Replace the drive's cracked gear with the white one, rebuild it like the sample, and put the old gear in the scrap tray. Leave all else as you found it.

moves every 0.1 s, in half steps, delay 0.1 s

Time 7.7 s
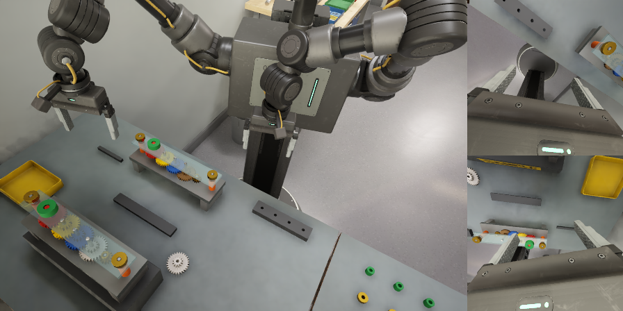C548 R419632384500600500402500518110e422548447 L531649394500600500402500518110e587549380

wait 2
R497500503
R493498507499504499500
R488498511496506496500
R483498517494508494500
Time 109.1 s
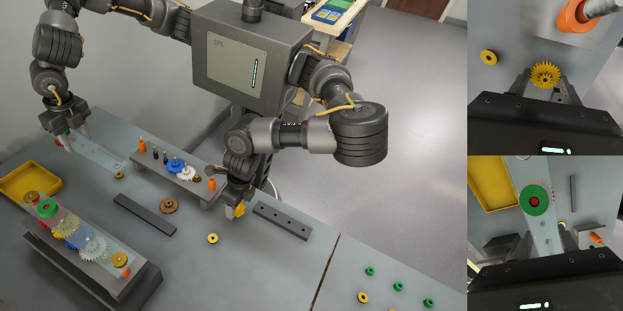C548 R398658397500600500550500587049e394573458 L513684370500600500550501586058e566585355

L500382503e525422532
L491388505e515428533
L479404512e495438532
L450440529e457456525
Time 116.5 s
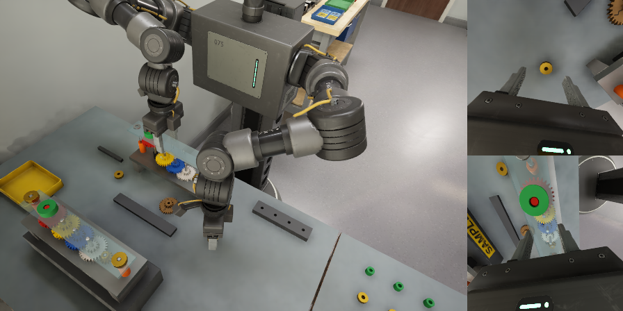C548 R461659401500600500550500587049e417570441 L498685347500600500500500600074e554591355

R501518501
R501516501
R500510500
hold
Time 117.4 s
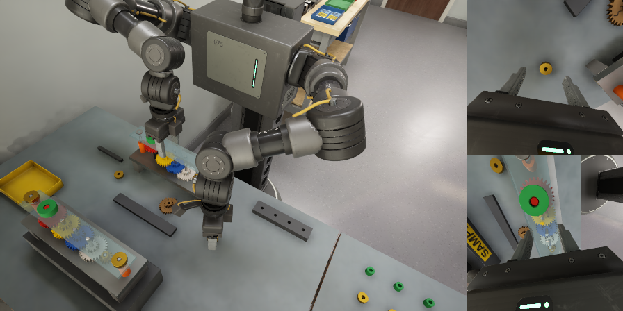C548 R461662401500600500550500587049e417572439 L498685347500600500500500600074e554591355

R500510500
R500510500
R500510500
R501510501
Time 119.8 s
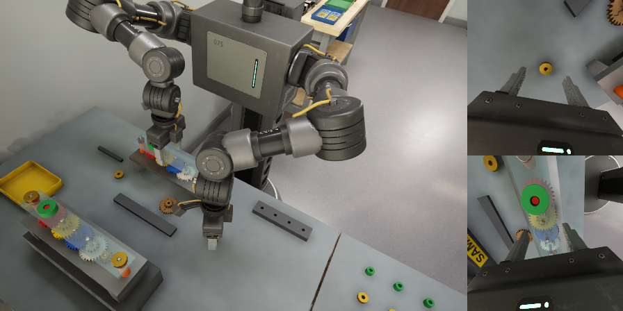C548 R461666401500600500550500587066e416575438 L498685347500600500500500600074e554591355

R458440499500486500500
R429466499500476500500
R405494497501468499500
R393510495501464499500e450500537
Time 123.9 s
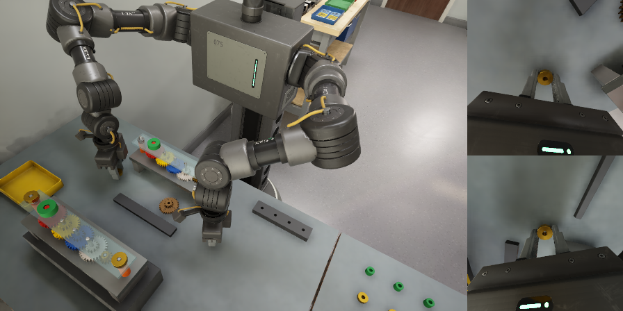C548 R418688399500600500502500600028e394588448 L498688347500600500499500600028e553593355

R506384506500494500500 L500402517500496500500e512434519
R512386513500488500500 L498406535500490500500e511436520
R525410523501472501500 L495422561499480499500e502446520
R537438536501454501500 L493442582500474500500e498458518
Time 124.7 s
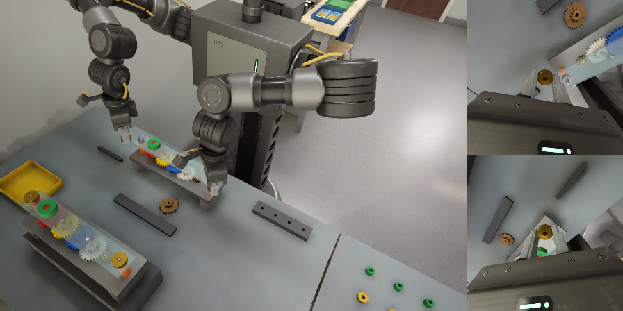C548 R431660411500600500452500588028e399566459 L495661373500600499471501596028e553572363

R535500530500460500500 L495490558503482500500
R524512519500474500500 L498506532503490500500
R511512509 L498512513
R503506503501496499500
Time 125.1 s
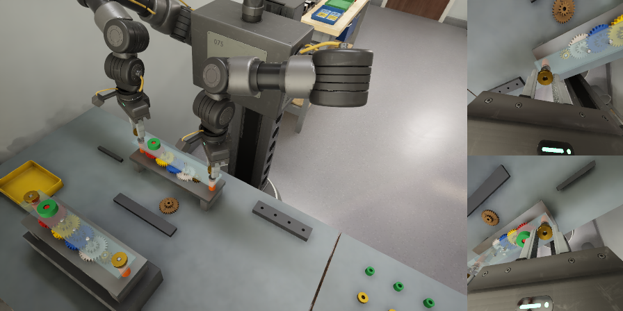C548 R436661416500600500435500576028e400565459 L495661382500600500463500593028e550571364

R500500500
hold
hold
R500504500 L500504500
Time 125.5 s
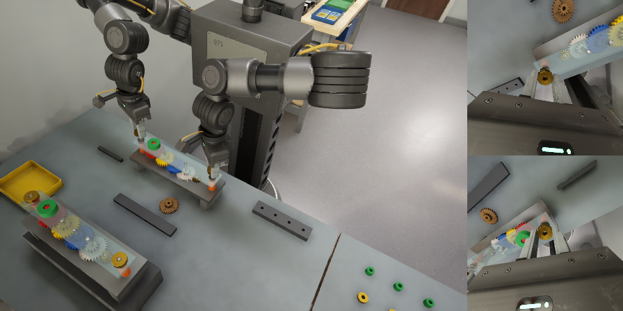C548 R436661416500600500434500576028e400565459 L495661382500600500463500593028e550571364

R500510500 L500508500
R500512500 L500512503
R500512500 L500512503
R500510500 L500512500
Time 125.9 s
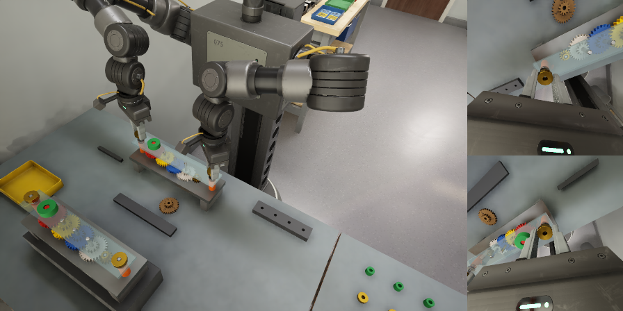C548 R436663416500600500435500576028e399566458 L495663382500600500463500593028e549572364

R499510501 L500514500
R499508501
L500502503
L500500503
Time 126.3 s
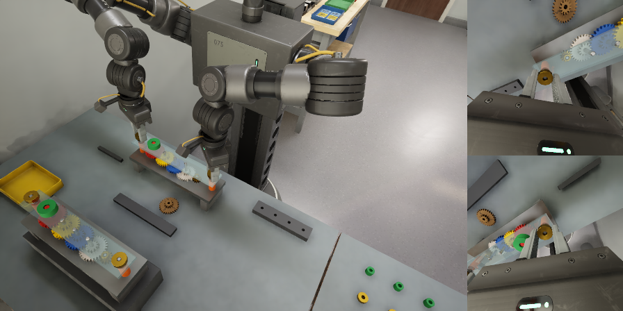C548 R436665416500600500434500576028e399567458 L495665382500600500463500593028e549573363

hold
R499500501500504500500 L500500503500502500500
R499500501500540500500 L500500503500538500500
R499500501500586500500 L500500503500586500500e499492504
R499500501500616500500 L500500503500618500500
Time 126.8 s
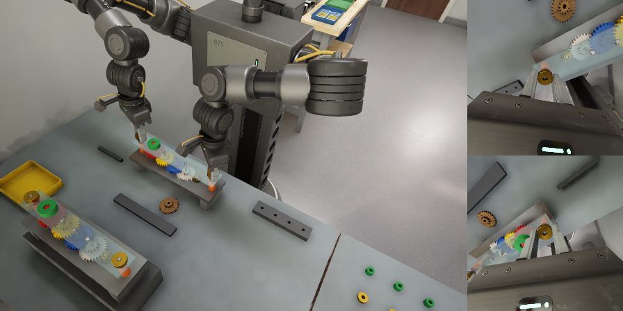C548 R436665416500600500450500587028e398568457 L495665382500600500480500598028e549573363

R499500501500622500500e497506497 L500500503500624500500e498488507
R499500501500626500500 L500500503500628500500
R499500501500624500500 L500500503500626500500
R499500501500624500500 L500500503501626499500e498490507
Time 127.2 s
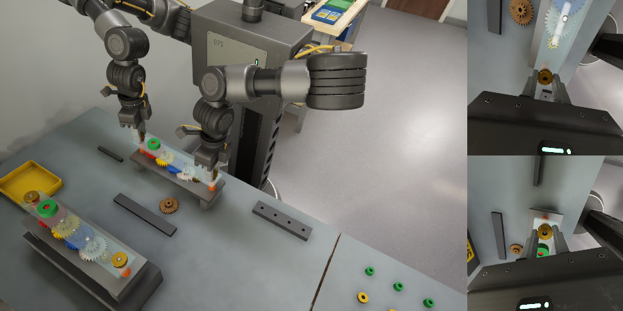C548 R436665415500600500533500594028e397570457 L495665382500600500562500579028e549571364

R497500503500626500500 L500500503501626499500
R499500504500626500500e496508499 L500500503500626500500
R499500504500626500500 L500500503501626499500
R499500504500624500500 L500500503501624499500e497488508
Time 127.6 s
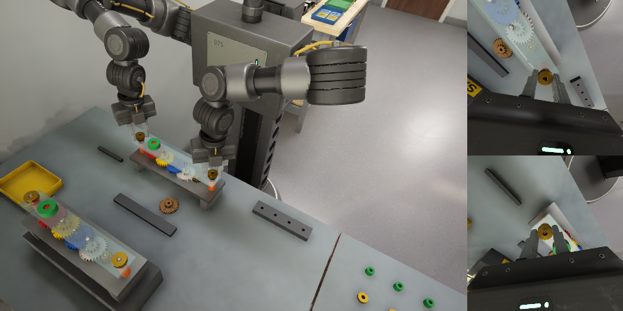C548 R436665415500600499594500533028e396572457 L495665382500600499600500501028e549569366

R500500503501624499500 L500500503500624500500
R501500504501624499500e497508497 L500500503500626500500
R501500504500624500500 L500500503501624499500
R501500504500624500500 L500500503501624499500e497488508
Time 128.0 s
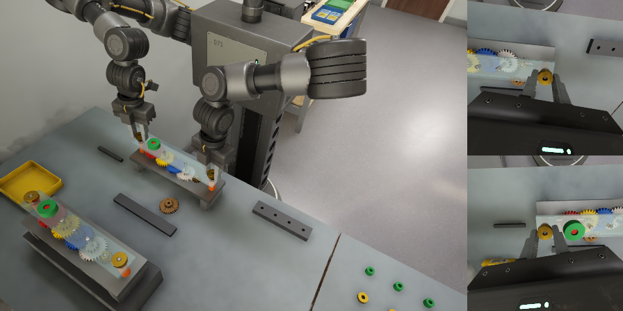C548 R436665415500600500586500448028e395574456 L495665382500600500564500423028e548567367

R501500504501624499500 L500500503500622500500
R501500504501622499500e497508497 L500500503500622500500
R503500503500622500500e508486500 L500500503500624500500
R503500503500624500500e507486502 L500500503500626500500
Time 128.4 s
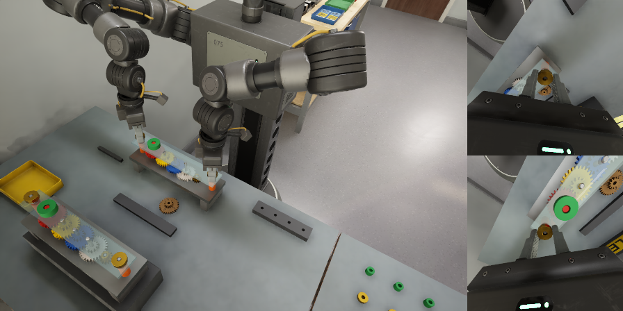C548 R436665415500600500525500403028e394576456 L495665382500600500493500400028e548565368

R503500503500626500500 L500500503501626499500
R501500501499624499500e496508499 L500500503501624499500e497488508
R501500501499626499500 L500500503501626499500
R501500501499622499500 L500500503501622499500
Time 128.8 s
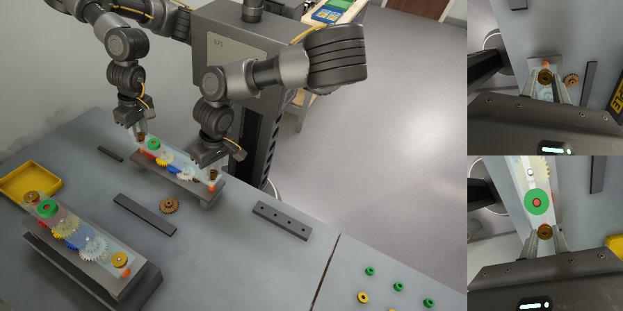C548 R436665416500600500432500426028e394575456 L495665382500600500412500452028e547563370

R501500501500620500500e496508499 L500500503501620499500e497490508
R500500500500584500500 L500500503501584499500
L500500503501536499500
R500500500500508500500 L500500503501508499500
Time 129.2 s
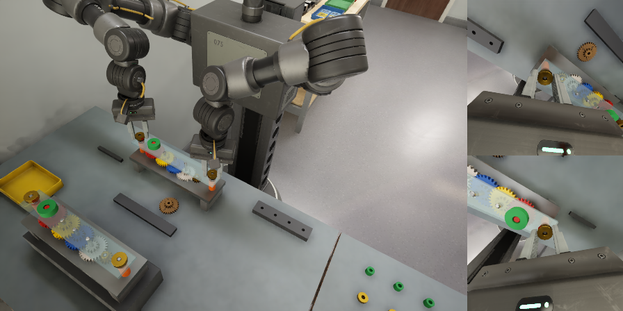C548 R436665416500600500401500484028e394576456 L495665382500600500402500517028e547561371

hold
hold
L500500500500500500500
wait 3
R500500500500498500514 L500500500500498500514
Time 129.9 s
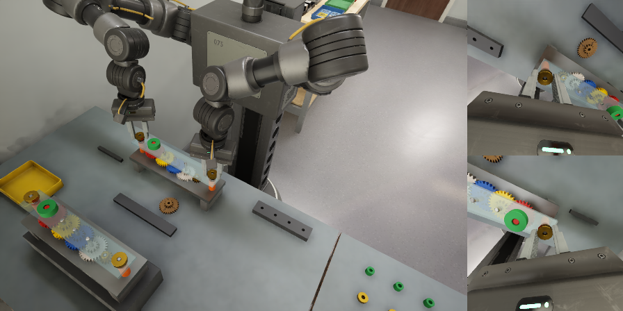C548 R436665416500600500401500488028e394577456 L495665382500600500402500521028e547561371

R500502500500488500509e506488503 L501500501501486499509
R500502500500472500500e510478504 L500500503501470499500
R500500500500436500500 L500500503500436500500
R501498501500402500500e508484503 L500500500500402500500
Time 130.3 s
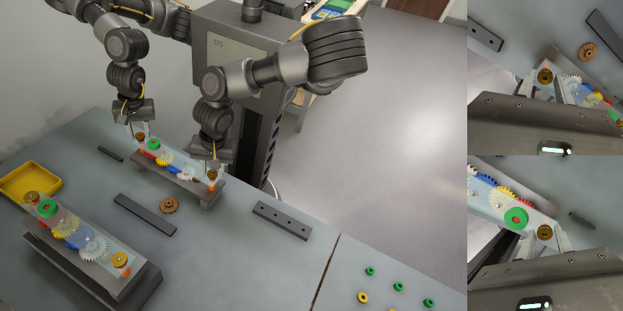C548 R436665416500600500403500474037e395574456 L495665382500600500400500507037e547562371

R500500500500384500500 L501500499500384500500
R500498500500380500500 L500500500500378500500e502508493
R500500500500382500500 L500500500499380499500
R500500500500380500500 L500500500499380499500
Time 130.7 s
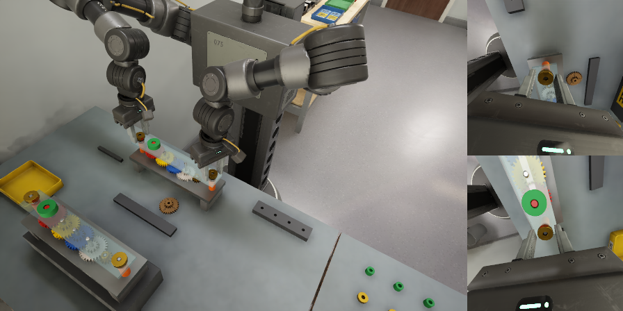C548 R436665416500600500462500407037e396572456 L495665382500600500435500424037e547564369

R500500500500380500500 L500500500499380501500e504510493
R500498500500380500500 L500500500499382501500
R500500500500378500500 L500500500500380500500
R500500500500378500500 L500500500500380500500e500508494
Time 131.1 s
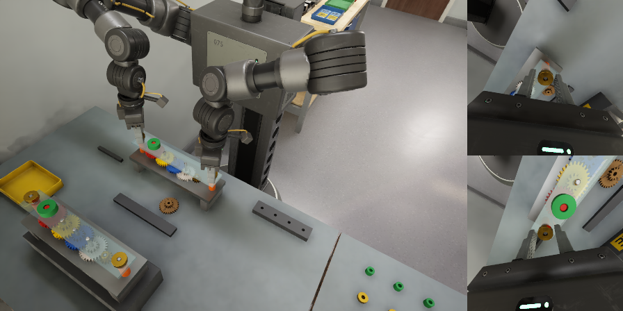C548 R436665416500600500536500407037e397571456 L495665382500600500503500400037e548566368

R500500500500382500500 L500500500500380500500
R500498500500380500500e507488504 L499500501500378500500
R501500501500382500500 L500500500500382500500
R501500501500380500500 L501500499499382499500e500506497
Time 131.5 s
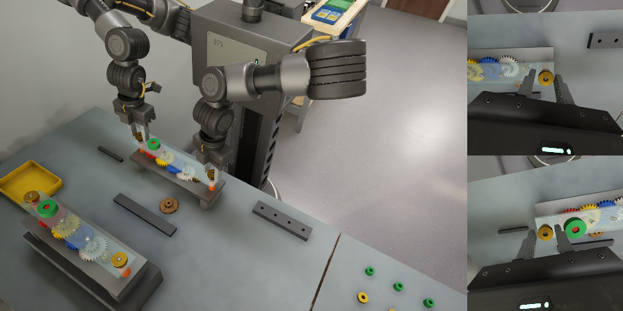C548 R436665416500600500597500476037e398569457 L495665382500600500584500446037e549569366

R500500500500380500500 L500498500499380499500
R500500500500380500500e507486502 L499500501499380499500
R500500500501380499500 L499500501500380500500
R500498500500380500500 L501500501500380500500e503508494
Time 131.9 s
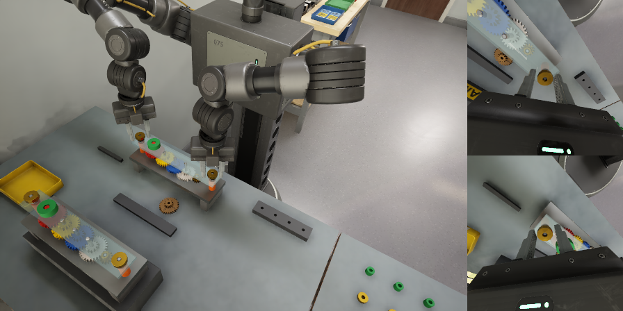C548 R436665416500600500582500557037e400567457 L494665382500600500596500527037e548570365

R500500500500378500500 L503500500500378500500
R500500500500378500500e510486502 L500500500499378499500
R500500500501380499500 L499500501500378500500
R500498500500380500500 L500500500500380500500e501506496
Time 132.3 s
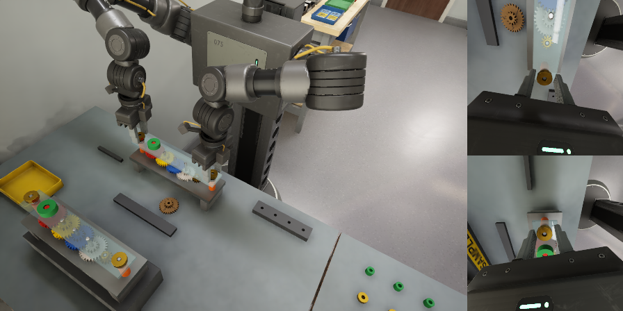C548 R436665415500600500521500598037e401565457 L494665382500600500552500586037e549572364

R500500500500380500500 L503500500500380500500
R500500500500388500500 L500498500500388500500
R500500500500426500500 L500500500500426500500
hold
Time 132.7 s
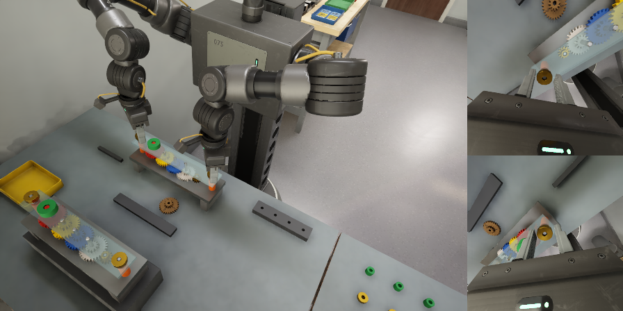C548 R436665416500600500442500581037e402563458 L495665382500600500471500596037e549574363

L500500500500496500500
R501500501500500500500
Re506494500
hold
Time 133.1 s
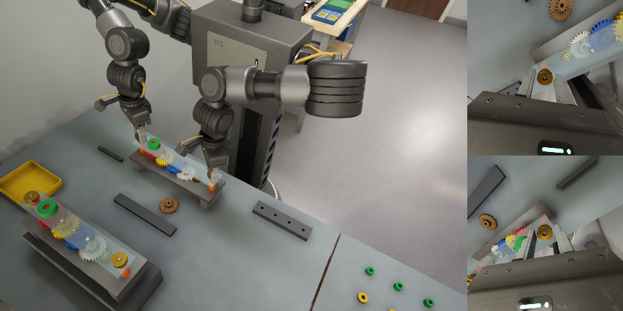C548 R436665416500600500440500580037e402563458 L495665382500600500469500595037e549574363

hold
R499500501500500500463 L501500501500500500463
hold
L499500501
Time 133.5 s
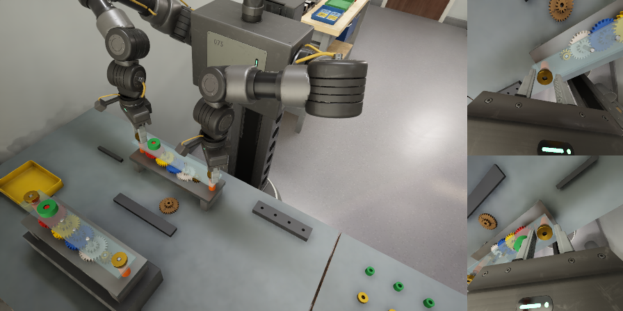C548 R436665416500600500440500580030e403562458 L495665382500600500469500595033e549574363

hold
hold
hold
R499500501500508500500 L499500501500508500500
R499500501500550500500 L499500501500548500500e499492504
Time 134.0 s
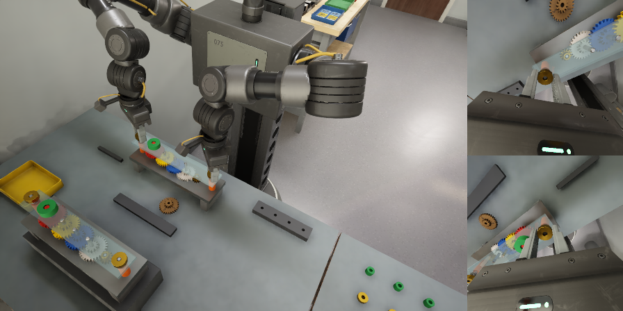C548 R436665415500600500440500580028e403562458 L495665382500600500469500595028e549574363

R499500501500594500500 L499500501500592500500
R499500501500618500500 L499500501500618500500
R499500501500622500500e493510498 L499500501500624500500e498490507
R499500501500622500500 L499500504500624500500
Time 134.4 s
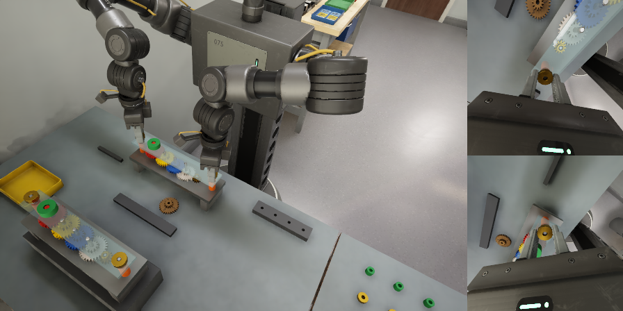C548 R436665415500600500490500600028e401564457 L495665382500600500522500597028e549573363

R499500501500624500500 L499500504500624500500
R499500501500624500500e492508500 L499500504501624499500e498490507
R500500503500622500500 L499500504501624499500
R500500503500622500500 L499500504500622500500
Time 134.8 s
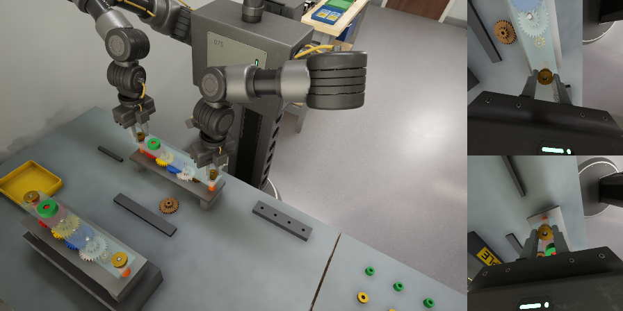C548 R436665415500600500577500564028e400567457 L495665381500600500593500536028e549570365

R500500503500624500500e492510500 L500500506500624500500e498488507
R500500503500624500500 L500500506501624499500
R500500503500624500500 L501500504501624499500
R500500503500622500500e494508500 L501500504501624499500e498490507
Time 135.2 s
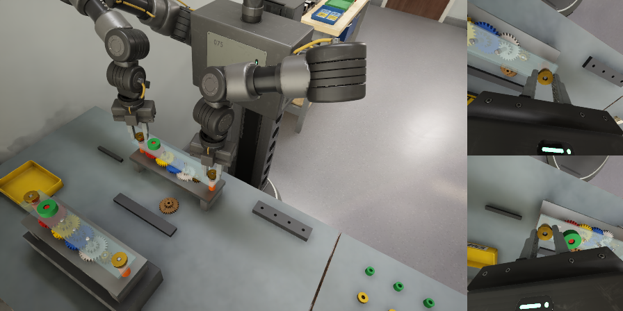C548 R436665415500600500598500482028e398569457 L494665381500600500588500452028e548568366

R500500503500624500500 L501500504501624499500
R500500503500624500500 L501500504500624500500
R500500503500624500500e493508498 L501500504501624499500e496488507
R500500503500622500500 L503500503501622499500
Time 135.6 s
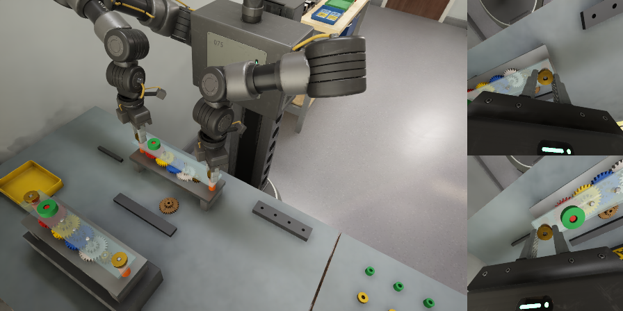C548 R436665415500600500558500419028e397571457 L494665382500600500529500404028e548567367

R501500501499622501500 L503500503500622500500
R501500501500620500500e496508499 L503500503501622499500e497490508
R501500501500622500500 L501500501501622499500
R501500501500624500500 L501500501500622500500
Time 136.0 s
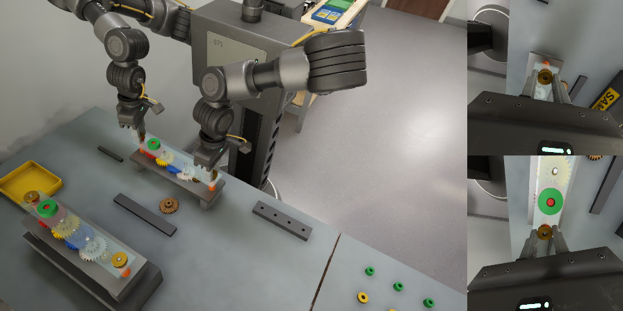C548 R436665415500600500465500406028e396573456 L494665382500600500436500423028e547564369

R501500501500622500500 L501500501500622500500e496488510
R501500501500620500500 L501500501501622499500
R501500501500614500500e497506500 L501500501501614499500
R500498500500574500500 L501500501500574500500
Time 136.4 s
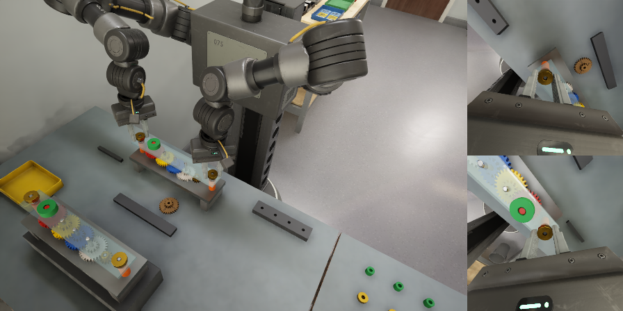C548 R436665416500600500410500457028e394575456 L495665382500600500401500489028e547562371

R500498500500532500500 L500500500500532500500
hold
hold
hold
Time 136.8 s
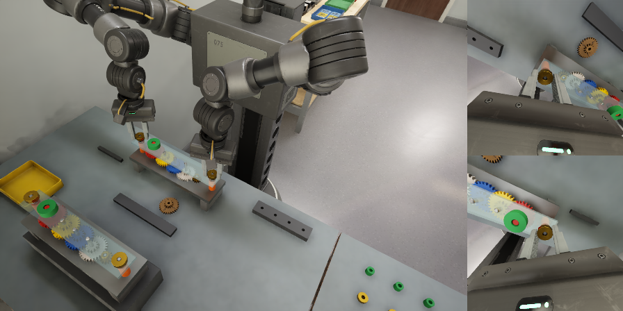C548 R436665416500600500401500489028e394575456 L495665382500600500402500522028e547562371

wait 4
R500498500500488500515 L500500500500488500514
R500498500500470500509 L500500500500470500509
R500498500500434500500 L500500500500434500500
R500498500500402500500e504488501 L500500500500402500500e499504496
